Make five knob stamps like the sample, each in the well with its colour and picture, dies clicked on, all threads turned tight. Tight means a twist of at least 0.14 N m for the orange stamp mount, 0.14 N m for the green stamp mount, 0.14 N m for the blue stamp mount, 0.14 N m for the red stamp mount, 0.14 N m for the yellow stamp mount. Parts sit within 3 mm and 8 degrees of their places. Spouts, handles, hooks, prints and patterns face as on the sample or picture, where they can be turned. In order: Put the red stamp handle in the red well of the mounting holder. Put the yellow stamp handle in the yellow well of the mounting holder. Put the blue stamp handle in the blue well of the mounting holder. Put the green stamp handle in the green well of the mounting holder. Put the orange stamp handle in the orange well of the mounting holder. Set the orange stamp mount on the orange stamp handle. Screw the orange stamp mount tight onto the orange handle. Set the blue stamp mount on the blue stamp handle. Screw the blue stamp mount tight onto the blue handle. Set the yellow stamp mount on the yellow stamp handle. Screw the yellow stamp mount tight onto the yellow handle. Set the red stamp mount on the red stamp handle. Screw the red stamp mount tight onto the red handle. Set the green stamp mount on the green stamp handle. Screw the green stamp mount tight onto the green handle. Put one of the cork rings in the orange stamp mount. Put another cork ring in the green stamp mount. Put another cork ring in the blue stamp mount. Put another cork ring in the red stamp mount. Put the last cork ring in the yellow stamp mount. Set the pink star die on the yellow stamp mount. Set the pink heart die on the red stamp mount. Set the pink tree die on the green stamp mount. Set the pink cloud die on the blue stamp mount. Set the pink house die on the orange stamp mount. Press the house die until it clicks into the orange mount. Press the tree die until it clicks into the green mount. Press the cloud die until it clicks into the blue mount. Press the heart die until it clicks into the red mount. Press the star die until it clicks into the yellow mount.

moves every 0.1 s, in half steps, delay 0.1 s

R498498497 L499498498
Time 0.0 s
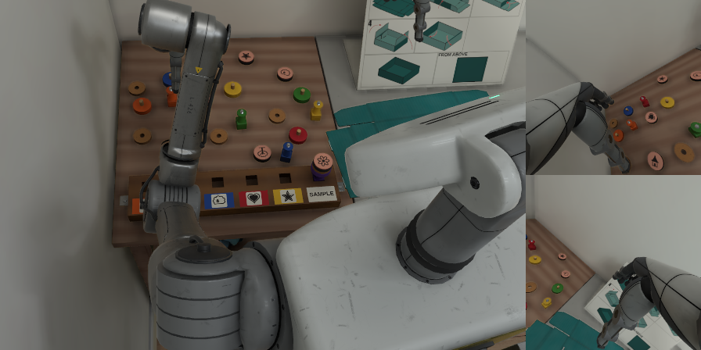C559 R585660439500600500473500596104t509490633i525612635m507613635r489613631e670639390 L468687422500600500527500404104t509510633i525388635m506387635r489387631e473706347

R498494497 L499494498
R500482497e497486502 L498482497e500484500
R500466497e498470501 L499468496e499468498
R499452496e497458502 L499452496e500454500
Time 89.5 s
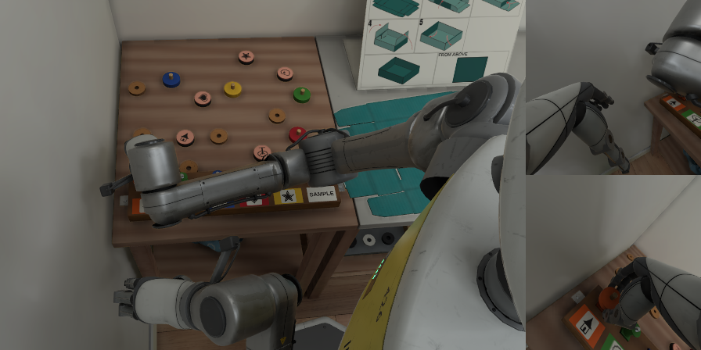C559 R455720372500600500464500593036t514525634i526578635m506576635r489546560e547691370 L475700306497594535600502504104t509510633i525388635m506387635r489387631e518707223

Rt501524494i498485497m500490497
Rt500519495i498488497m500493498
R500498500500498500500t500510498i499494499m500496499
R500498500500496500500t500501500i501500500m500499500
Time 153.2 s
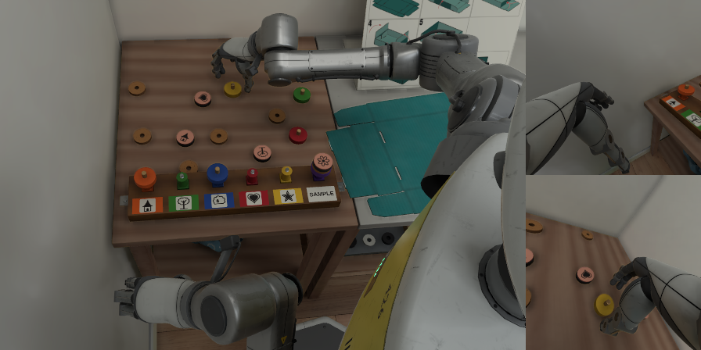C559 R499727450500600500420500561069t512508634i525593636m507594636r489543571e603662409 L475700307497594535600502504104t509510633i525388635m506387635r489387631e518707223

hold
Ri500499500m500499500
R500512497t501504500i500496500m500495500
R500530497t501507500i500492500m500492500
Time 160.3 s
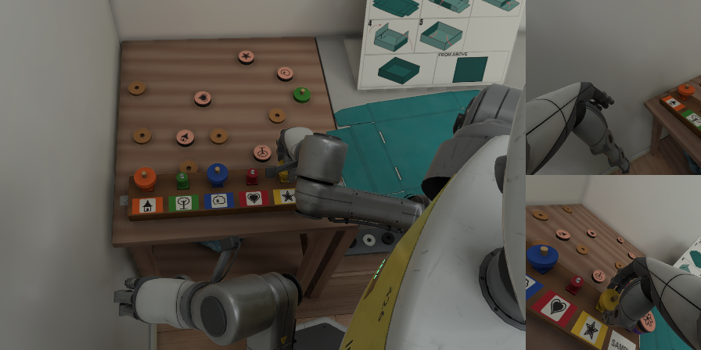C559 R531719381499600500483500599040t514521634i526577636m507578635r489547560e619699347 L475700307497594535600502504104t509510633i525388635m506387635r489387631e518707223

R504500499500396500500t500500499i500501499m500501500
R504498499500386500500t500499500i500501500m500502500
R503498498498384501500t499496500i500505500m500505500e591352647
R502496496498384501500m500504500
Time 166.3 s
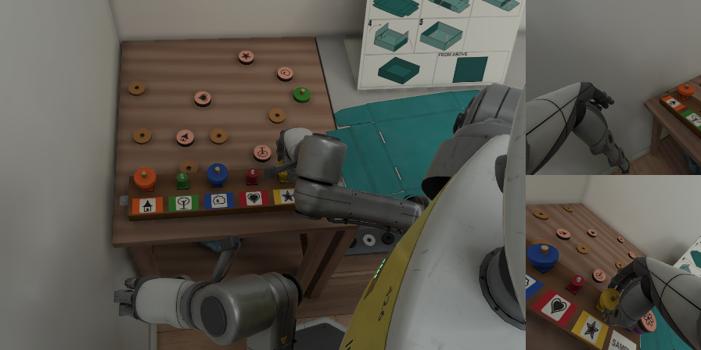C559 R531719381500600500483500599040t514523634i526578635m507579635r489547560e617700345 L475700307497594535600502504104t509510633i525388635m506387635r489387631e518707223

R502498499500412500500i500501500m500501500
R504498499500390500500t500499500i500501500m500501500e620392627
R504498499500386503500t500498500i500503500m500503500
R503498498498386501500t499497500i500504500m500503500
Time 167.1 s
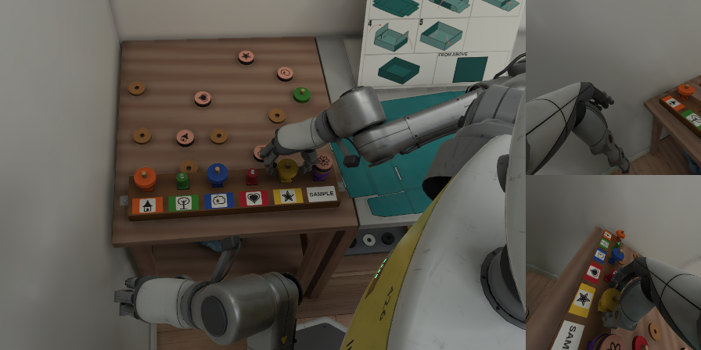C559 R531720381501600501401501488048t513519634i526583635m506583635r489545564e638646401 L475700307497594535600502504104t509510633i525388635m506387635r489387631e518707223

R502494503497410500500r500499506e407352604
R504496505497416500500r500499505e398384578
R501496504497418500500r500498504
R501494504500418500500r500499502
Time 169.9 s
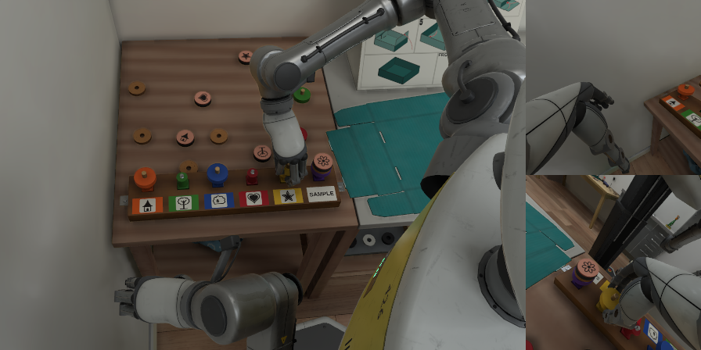C559 R531719382501600500525500403038t514524634i526578635m507578635r489543568e593629424 L475700307497594535600502504104t509510633i525388635m506387635r489387631e518707223

R503498498501612502500t501521495r500500497
R503498500500610503500t501521495r500501497e573452486
R503498500500602503500t501521495r500501497
R503500498500592503500t501521495r500501497e576502473
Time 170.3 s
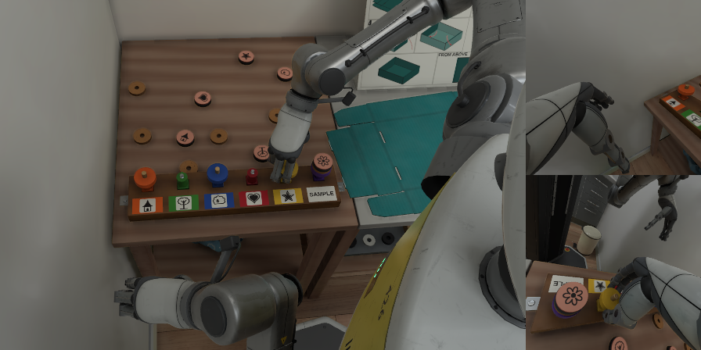C559 R532719382502600500442501418037t514524634i526578636m507578635r489544563e612618421 L475700307497594535600502504104t509510633i525388635m506387635r489387631e518707223

R502498493500586503500t501521495r500501498
R501498492500586503500t501521495r500501498e607586438
R501498492502588503500t501521495r500501499
R502498496502596503500t501521495r499501499
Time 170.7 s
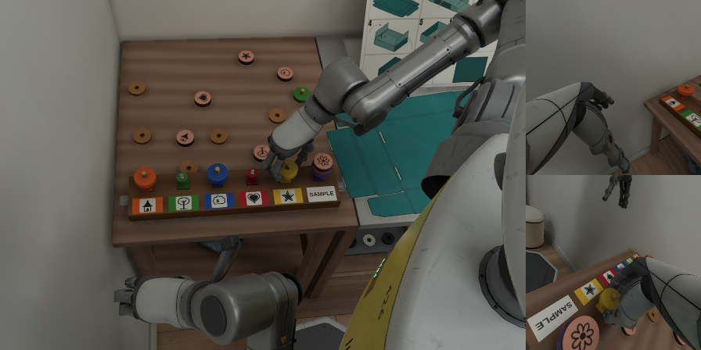C559 R531719381501600499406501466037t514524634i526577636m507578635r489546561e631633410 L475700307497594535600502504104t509510633i525388635m506387635r489387631e518707223

R500498497502606503500t501521495
R500498500503612500500t501521495
R500498500503614500500t501521495
R499498498503612500500t501521495
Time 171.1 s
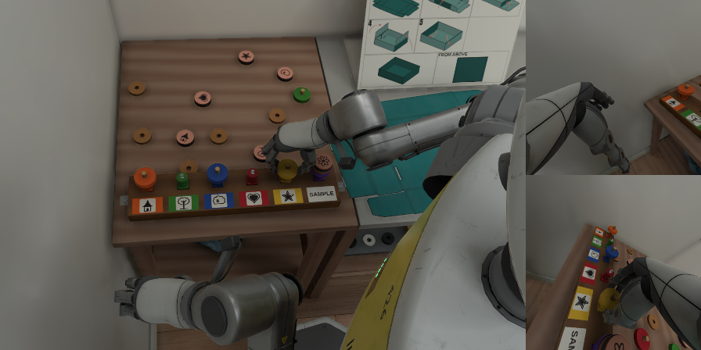C559 R531719381500600499409500540037t514524634i526577636m507578635r488546560e642669380 L475700307497594535600502504104t509510633i525388635m506387635r489387631e518707223

R500498497503612500500t501521495
R499498496503612498500t501521495
R499498496503608498500t501521495e380608381
R499498496502582499500t501521495
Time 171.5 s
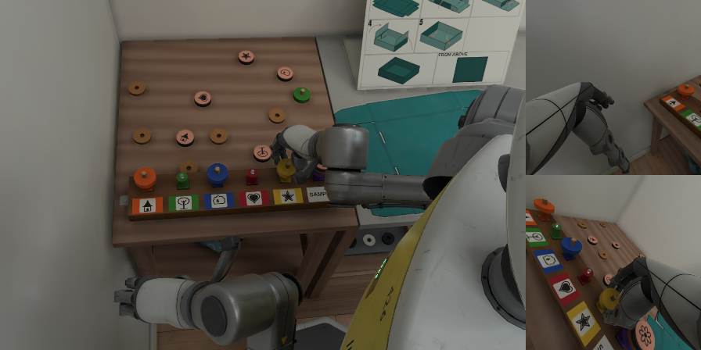C559 R531719381499600499455500589037t514524634i526577636m507578635r488546560e631691356 L475700307497594535600502504104t509510633i525388635m506387635r489387631e518707223

R499498496502552499500t501521495
R500498497502524499500t501521495
Rt501521495
Rt501521495
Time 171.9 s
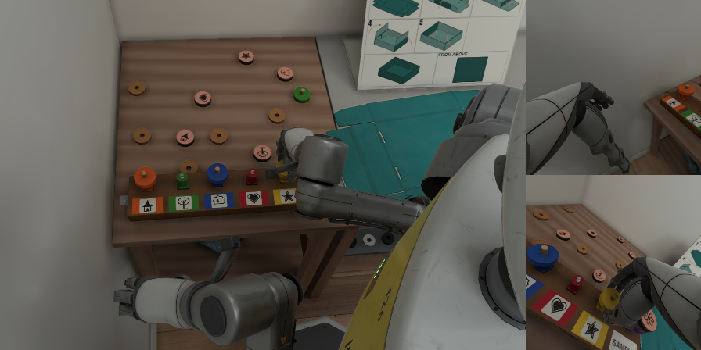C559 R531719381499600500486500599037t514524634i526577636m507578635r488546560e616700344 L475700307497594535600502504104t509510633i525388635m506387635r489387631e518707223

Rt501521495
Rt501517496i499492498m500491497
R500498497500498500500t500507499i499497499m500497499
R502498499500490500500t500499500i500501500m500501500
R502498499500454500500e556468548
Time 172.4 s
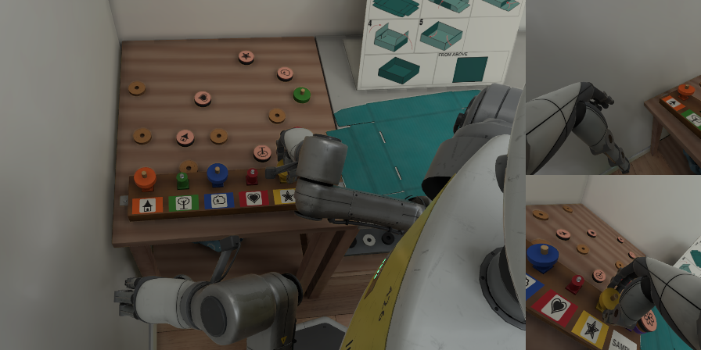C559 R531719381499600500486500599038t514524634i526578635m507578635r488546560e616700344 L475700307497594535600502504104t509510633i525388635m506387635r489387631e518707223

R502498499500414500500i500501500
R504498499500390500500t500499500i500501500m500501500e619394625
R504498499500384500500t500498500i500503500m500503500
R503498498498384501500t499496500i500504500m500505500r500499503
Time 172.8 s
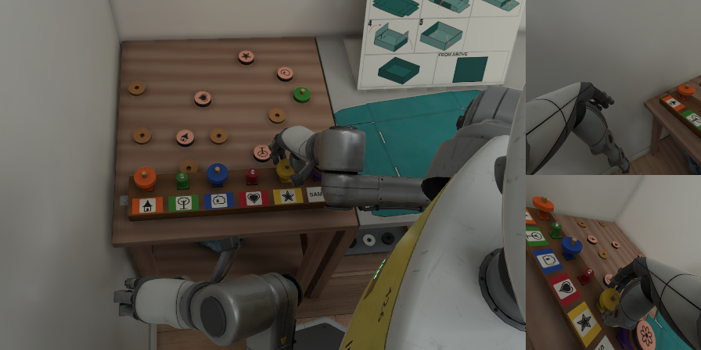C559 R531719381501600501431500573042t514521634i526580636m507580636r488546560e637682367 L475699307497594535600502504104t509510633i525388635m506387635r489387631e518707223

R500496497498384501500m500503500r501498506e543324665
R500496497497382502500t500498500r501497507
R500496497497384502500r501498507
R503496500497396502500i499500500
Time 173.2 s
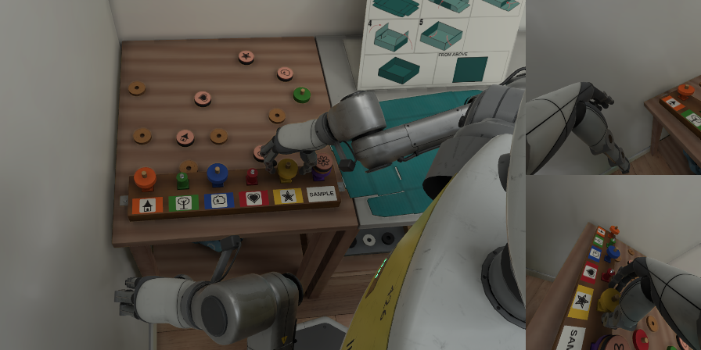C559 R531720381501600501400501498049t513518634i526583636m507584636r489543567e638645401 L475700307497594535600502504104t509510633i525388635m506387635r489387631e518707223

R502494503497408500500r500500503e407354604
R504496505497416500500
R502496503499416498500e399418559
R502496506500414500500r500500501
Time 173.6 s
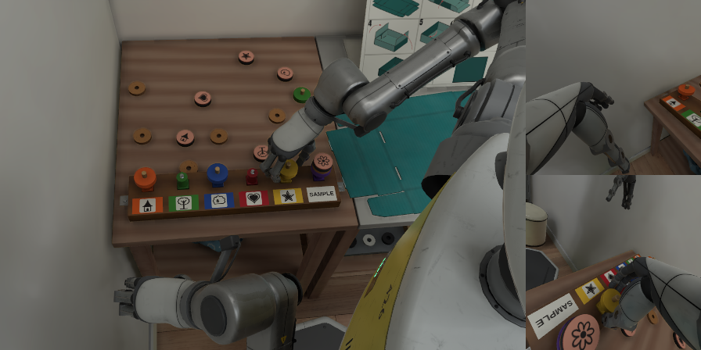C559 R532720381500600501422501437049t513518634i525583636m507584636r489543571e619622418 L475700307497594535600502504104t509510633i525388635m506387635r489387631e518707223

R500494500499406498500
R498492497497394500500
R498494494498386497500
R498496497498382497500
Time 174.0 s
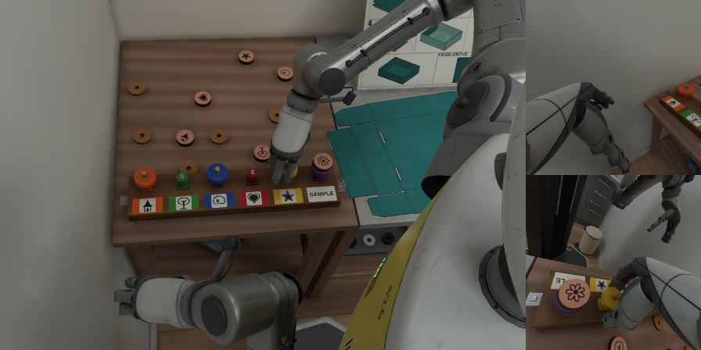C559 R532720382499600501470501405049t513518634i525583636m507584636r489543571e608622422 L475700307497594535600502504104t509510633i525388635m506387635r489387631e518707223

R498496497500382497500
R498496497500382497500
R499496498500408497500
R499496498502452499500
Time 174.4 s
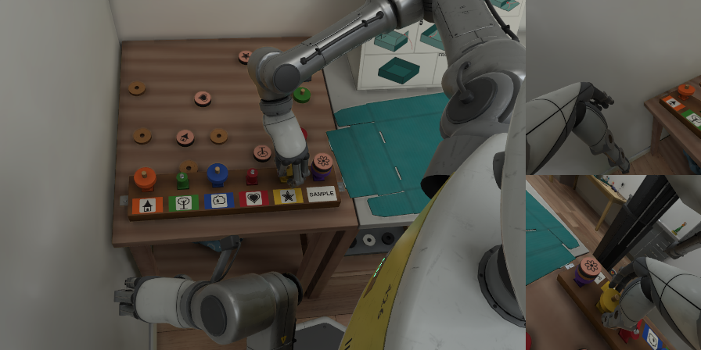C559 R531719382499600500558500419049t513518634i525583636m507584636r489543571e587633424 L475700307497594535600502504104t509510633i525388635m506387635r489387631e518707223

R499498498
R500500497502498499500
hold
hold
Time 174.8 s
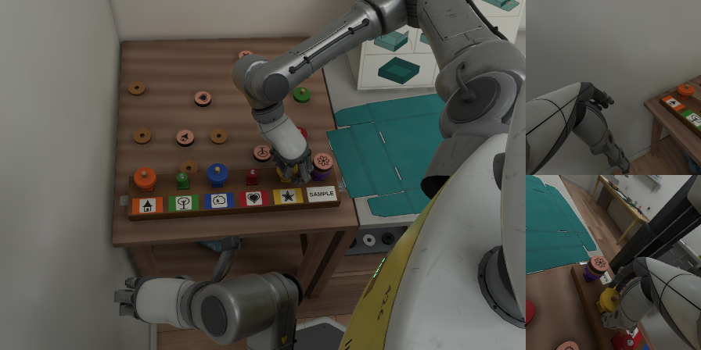C559 R531719382500600500568500426049t513518634i525583636m507584636r489543571e585634424 L475700307497594535600502504104t509510633i525388635m506387635r489387631e518707223

R500498497500502500500t501504500i500496500m500496500
R502498499500506500500t501505500i500495500m500494500
R502498499500508500500t501505500i500495500m500494500
R502498499500514500500t501504500i500496500m500496500
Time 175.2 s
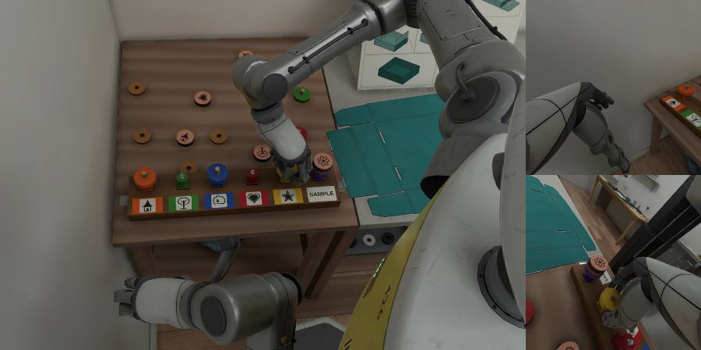C559 R531719382500600500566500425042t514521634i525579636m507579636r489543571e586634424 L475700307497594535600502504104t509510633i525388635m506387635r489387631e518707223

R502498496500548500500i500498499m500498499
R503498498500586500500t501512498i500495499m500494498r500501497e562466502
R503498498501608502500t502520495i499491498m500490496r500500497
R503498498501612502500t502522495r500500497
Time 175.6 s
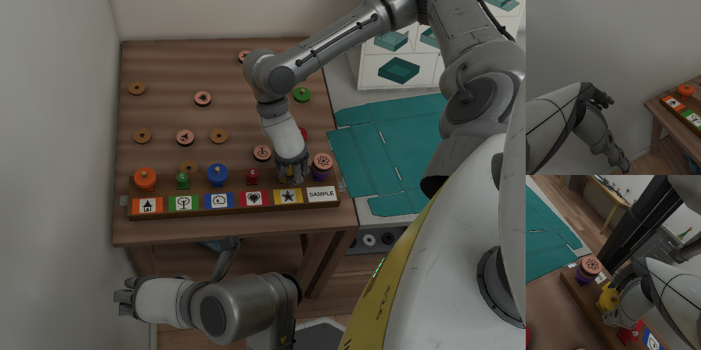C559 R531720382501600500539500408040t514522634i526578635m507578635r489543571e592631424 L475700307497594535600502504104t509510633i525388635m506387635r489387631e518707223

R503498498500612503500t502522495i499489498m499488497r500500497
R502498499500612503500t501521495r500500497
R502498499500602503500t501521495r500500497
R502498499500590503500t501520495i498488498r500500497
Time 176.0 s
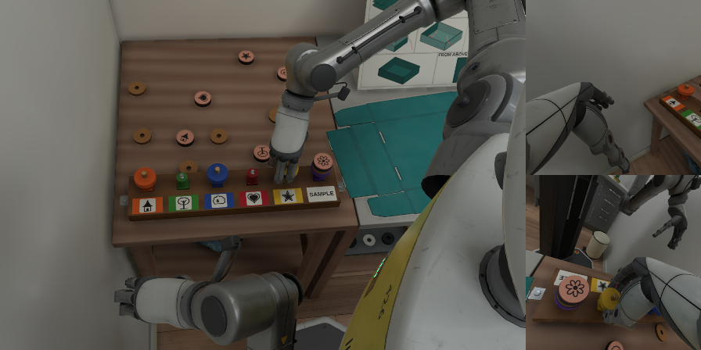C559 R532720382501600501461501408037t514524634i526578635m506578635r489544566e609622422 L475700307497594535600502504104t509510633i525388635m506387635r489387631e518707223

R502498496500584503500t501521495r500501497
R501498492500584503500t501521495r500501497
R503498490500586503500t501521495e605604427
R502498493501594502500t501521494r500501498e612648394
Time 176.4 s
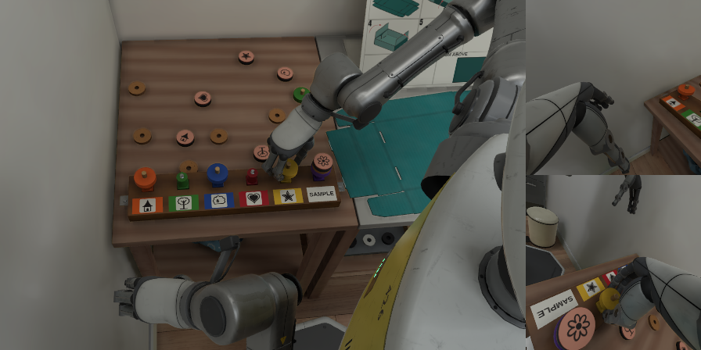C559 R531720381501600499411501454037t514524634i525577636m506577636r489544562e629630412 L475700307497594535600502504104t509510633i525388635m506387635r489387631e518707223

R500498497504604502500t501521495
R500498500504612502500t501521495m500490497r499501499
R500498500504616502500t501521495r499502499
R500498497503616500500t501521495e477674335
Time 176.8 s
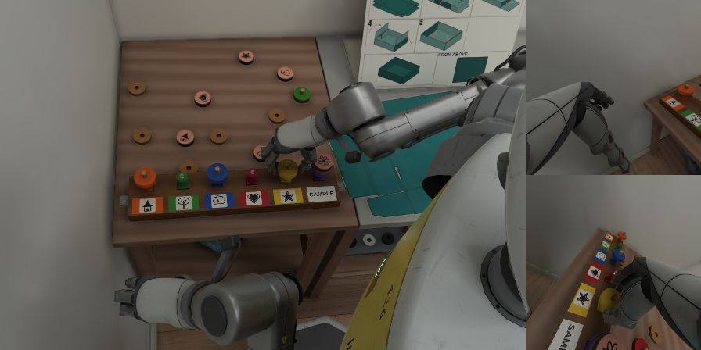C559 R531720381500600499403500525037t514524634i525577636m506577636r489546561e643666382 L475699307497594535600502504104t509510633i525388635m506387635r489387631e518707223

R500498497503614500500t501521495i499489498
R499498498502614499500t501521495
R500498497502614499500t501521495e381618369
R499498496502590499500t501520495i499490497
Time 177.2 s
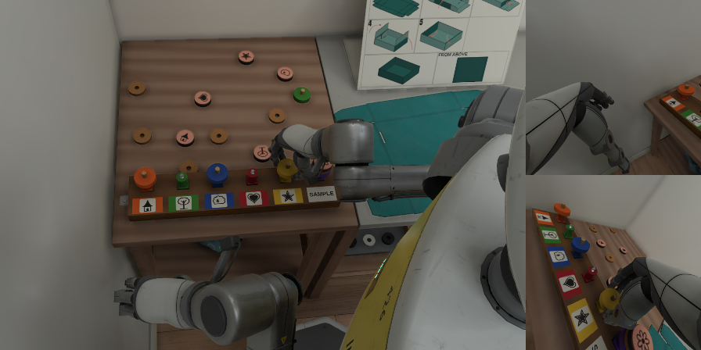C559 R531720382499600499451501587037t514524634i526577636m506577636r488547560e626694353 L475700307497594535600502504104t509510633i525388635m506387635r489387631e518707223

R498498494503558498500t500519496
R500498497502528496500t500519496m500491497
R500498497502510499500t501521495m500490497
Rt501522495
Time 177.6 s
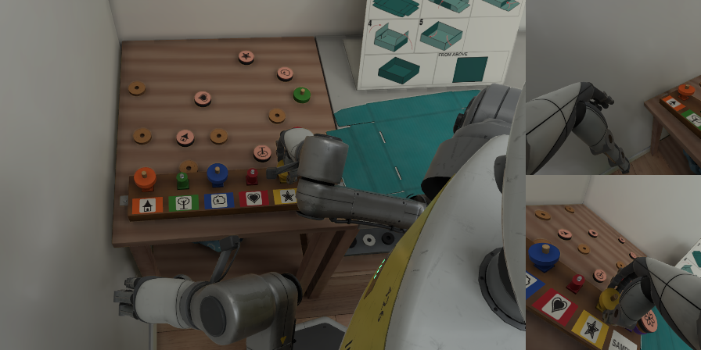C559 R531720381499600500485500599038t514523634i526577635m506577635r488547560e617700345 L475700307497594535600502504104t509510633i525388635m506387635r489387631e518707223

Rt501522495
Rt501520495i499491498m500491497
Rt500509499i499496500m500496499
R502498499500494500500t500499500i499500500m499500500
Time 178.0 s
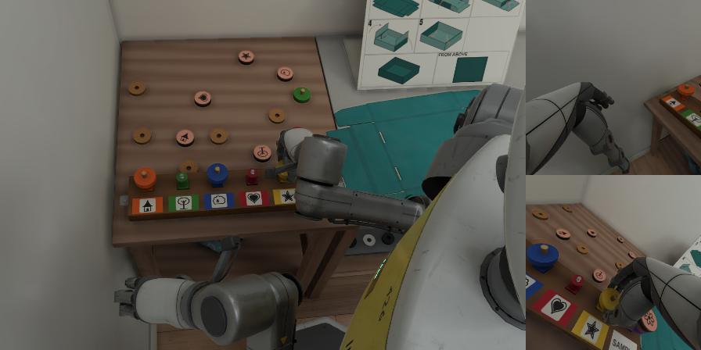C559 R531720381499600500486500599038t514523634i526577635m507577636r488547560e616700345 L475700307497594535600502504104t509510633i525388635m506387635r489387631e518707223

R502498499500462500500i500501500m500501500e547474540
R502498499500420500500
R504498499500392500500t500500499i501501500m500501500e618398621
R504498499500384500500t500499500i500502500m500502500
